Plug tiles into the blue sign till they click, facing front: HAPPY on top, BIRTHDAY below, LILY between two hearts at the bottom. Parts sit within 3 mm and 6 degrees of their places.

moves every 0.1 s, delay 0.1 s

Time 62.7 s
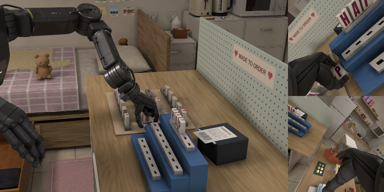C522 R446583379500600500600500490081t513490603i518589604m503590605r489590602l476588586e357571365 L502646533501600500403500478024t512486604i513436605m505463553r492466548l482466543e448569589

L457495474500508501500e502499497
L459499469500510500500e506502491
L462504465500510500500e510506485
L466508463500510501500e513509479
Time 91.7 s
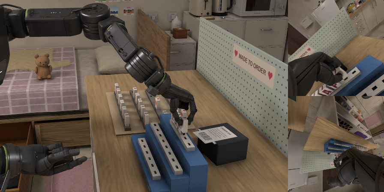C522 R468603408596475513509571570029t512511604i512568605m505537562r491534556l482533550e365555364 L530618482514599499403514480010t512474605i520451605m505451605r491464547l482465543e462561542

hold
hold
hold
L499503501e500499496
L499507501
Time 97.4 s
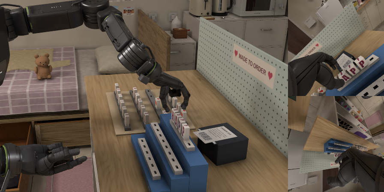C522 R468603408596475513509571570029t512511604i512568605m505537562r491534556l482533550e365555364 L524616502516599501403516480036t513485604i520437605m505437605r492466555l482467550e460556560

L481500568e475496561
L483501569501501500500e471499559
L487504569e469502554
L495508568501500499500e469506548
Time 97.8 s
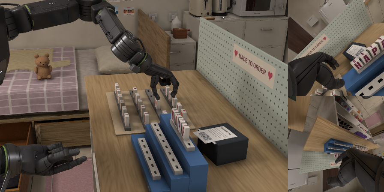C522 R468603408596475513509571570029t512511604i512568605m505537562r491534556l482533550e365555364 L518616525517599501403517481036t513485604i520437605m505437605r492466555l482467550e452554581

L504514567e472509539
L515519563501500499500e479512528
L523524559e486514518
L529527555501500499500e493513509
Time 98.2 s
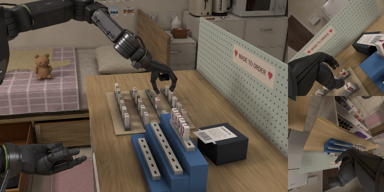C522 R468603409596475513509571570029t512511604i512568605m505537562r491534556l482533550e365555364 L520621547517598502403518481036t513485604i520437605m505437605r492466555l482467550e442557595

L531529552501500499500
L530530546
L526529539501500499500
L519528529501500498500
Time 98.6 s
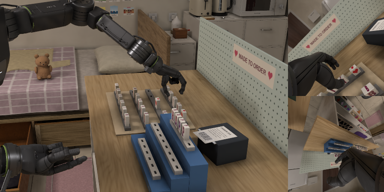C522 R468603409596475513509571570029t512511604i512568605m505537562r491534556l482533550e365556364 L530631564518598502403518482036t513485604i520437605m505437605r492466555l482467550e441561598

L512524519
L506516510501500499500
L502508504
hold
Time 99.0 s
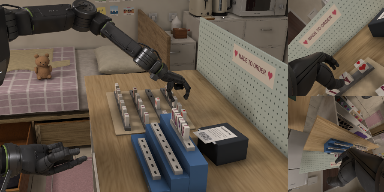C522 R468603409596475513509571570029t512511604i512568605m505537562r491534556l482533550e365556364 L534638571519598503404519482036t513485604i520437605m505437605r492466555l482467550e442566596

hold
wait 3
L499499499
hold
hold
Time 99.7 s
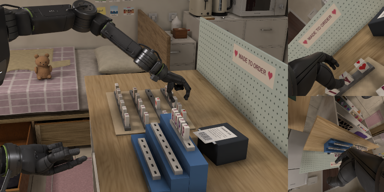C522 R468603409596475513509571570029t512511604i512568605m505537562r491534556l482533550e365556364 L535639571519598504404519482036t513485604i520437605m505437605r492466555l482467550e443567595

hold
L499506500t500497500i500503500m500502500
L499513500t500495500i500505500m500504500
L499517500i500505500m500504500
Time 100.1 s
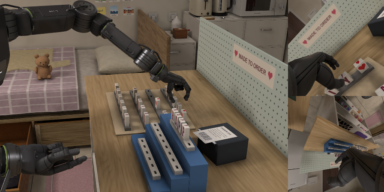C522 R468603409596475513509571570029t512511604i512568605m505537562r491534556l482533550e365556364 L535640571519598504404519482034t513484604i520438605m505437605r492466555l482467550e443567595

L499517500t500496500i500505500m500504500
L499514500t500496500i500505500m500504500
L499509500i500505500m500504500e504503495
Lt500496500i500506500m500504500
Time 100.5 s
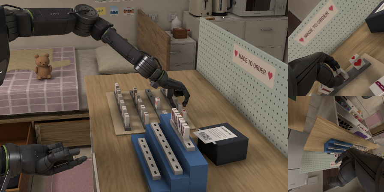C522 R468603409596475513509571570029t512511604i512568605m505537562r491534556l482533550e365556364 L535646570519598504404519482023t513479604i520444605m505442605r492466555l482467550e444570594

Lt500496500i500506500m500504500
L499500501t500496500i500506500m500504500
Lt500496500i500506500m500504500
Lt500498500m500504500
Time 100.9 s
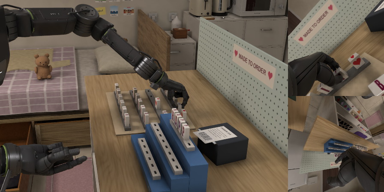C522 R468603409596475513509571570029t512511604i512568605m505537562r491534556l482533550e365556364 L535646571519598504404519482014t513475604i521451606m505447605r492466555l482467550e444570593

L499500500t500501500i499501499m500504500
Lm500505500
Lt500496499i499504499m499500500
Lt501491498i499506499m500500499r500500499l500500499
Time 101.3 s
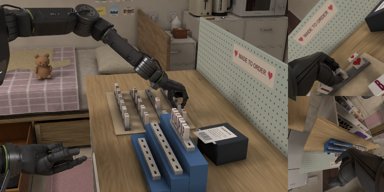C522 R468603409596475513509571570029t512511604i512568605m505537562r491534556l482533550e365556364 L535646570519598504404519482012t513477605i520452605m505451605r492466555l482467550e444570593

L499498500t501486496i499508498m500502498r500500497l500500498
L499491501t501486496i498508497m500505498
L499481500i498509497l501500498
L497468498r500500498l501500498
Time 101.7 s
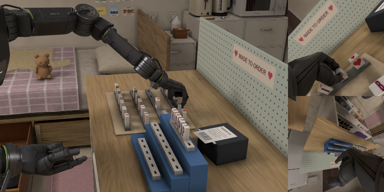C522 R468603409596475513509571570029t512511604i512568605m505537562r491534556l482533550e365556364 L535645571519598504404519482010t512474604i520453606m505450605r492466553l482467548e444570593

L494459494r500500498
L488456486t503487496r500500498l500500498e493477508
L482457475
L474463464500500501500r500500498l500500498
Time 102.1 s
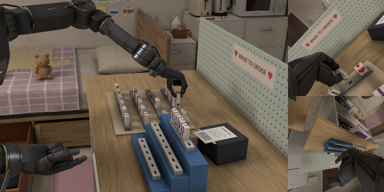C522 R468603409596475513509571570029t512511604i512568605m505537562r491534556l482533550e365555364 L533632567519598504404520482010t512474604i520453606m505451605r492466551l483467546e442564597

L468469455
L465474449
L466477446499500501500r500499498l500499499e508486489
L471481443
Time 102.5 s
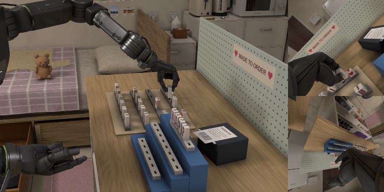C522 R468603409596475513509571570029t512511604i512568605m505537562r491534556l482533550e365555364 L522621552519598504404519482010t513474604i520453606m505451605r492466549l482467544e440559598

L478484439499500502500
L487488436
L495491434e530492454
L501495433500499501500e531494446
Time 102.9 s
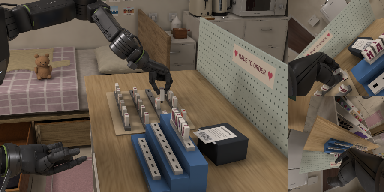C522 R468603409596475513509571570029t512511604i512568605m505537562r491534556l482533550e365556364 L516616531517598503403517481010t513474604i520453606m505451605r492466548l482466544e446555590

L506497433e529496441
L508499434500500501500e525500440
L510500434499500501500e520495436
L510499434499500501500e516497434
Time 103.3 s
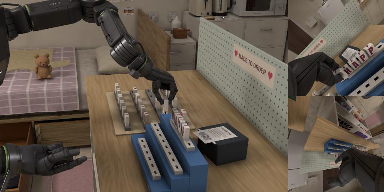C522 R468603408596475513509571570029t512511604i512568605m505537562r491534556l482533550e365556364 L519615508515599504403516481010t513474604i520453606m505451605r492466548l482466544e456553571

L511499435e511500434
L511500437
L513501441499500500500
L517503451i498509496m500504498r500499499l500499499
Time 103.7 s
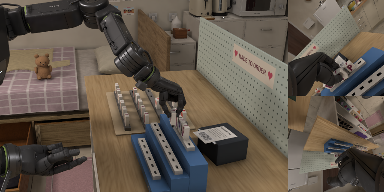C522 R468603408596475513509571570029t512511604i512568605m505537562r491534556l482533550e365555364 L523616486514599503403515480010t513474604i520453606m505451605r492466548l482466544e461553549

L521505463499500500500
L522506479
L520506492
L513504500500500499500
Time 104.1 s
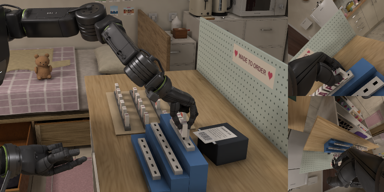C522 R468603408596475513509571570029t512511604i512568605m505537562r491534556l482533550e365555364 L530618473513599503403513480009t513474604i520453606m506451605r492465547l482465543e461559532

hold
L502500502t503488497r499499500
hold
hold
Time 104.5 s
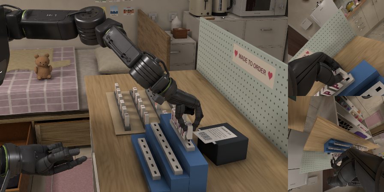C522 R468603408596475513509571570029t512511604i512568605m505537562r491534556l482533550e365555364 L533619473514599503403514480010t513475605i520454606m506451605r492464547l482465543e461561529

hold
L500501502500494501500e498510492
L501504502500489503500t503486496i498509497m499503499
Re501503500 L501506502500490503500e496518483
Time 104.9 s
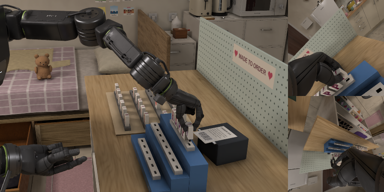C522 R468603408596475513509571570029t512511604i512568605m505537562r491534556l482533550e365555364 L533619473513599504404514477010t513475605i520454605m506451605r491464547l482465543e460562528

L500506501e497514489
L499505501e498511496
L498504502e500509497
L498504502e499510500
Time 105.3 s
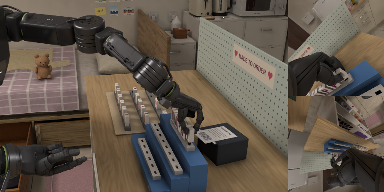C522 R468603408596475513509571570029t512511604i512568605m505537562r491534556l482533550e365556364 L533621473510599504405511470010t513475605i521453606m505451605r491464547l482465543e460567524

L499504502
L499504501
L499503501
Li497510496
